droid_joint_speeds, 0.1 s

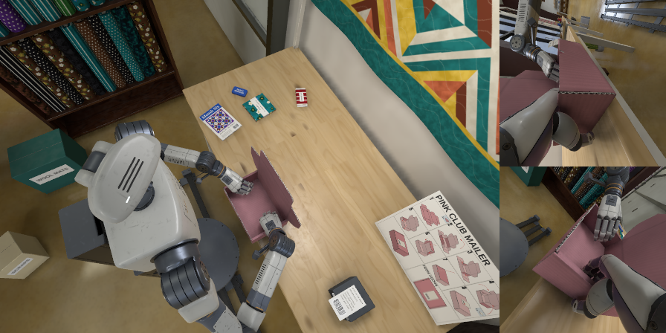R joints 3 36 -31 114 59 -67 -63, 373 -121 819, 18 1 -98, -5 100 0, 44, tips 15 17 124, 21 78 126, 4 75 125, -13 75 121, -28 78 110. L joints -20 34 -28 122 31 -33 -67, 359 101 821, 64 -2 -77, -7 99 -8, 41, tips 15 -19 124, 21 -74 126, 4 -74 125, -12 -75 122, -28 -78 110. Torso joints 781. Base. Camera 217 -314 2021, 15 37 -92, 90 -43 -2

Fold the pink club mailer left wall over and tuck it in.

[-0.04, 0.09, 0.09, 0.00, 0.23, 0.08, -0.17, 0.58, 0.000, 0.000, 0.000, 0.000, 0.000, 0.000, 0.000, -0.023, 0.000, 0.000, -0.018, 0.000, 0.000, -0.019, 0.000, 0.03, 0.12, 0.01, 0.08, 0.12, -0.04, 0.04, 0.65, 0.000, -0.011, 0.000, 0.000, 0.028, 0.000, 0.000, 0.023, 0.000, 0.000, 0.023, 0.000, 0.000, 0.014, 0.000, 0.002, 0.000, 0.000, 0.00]
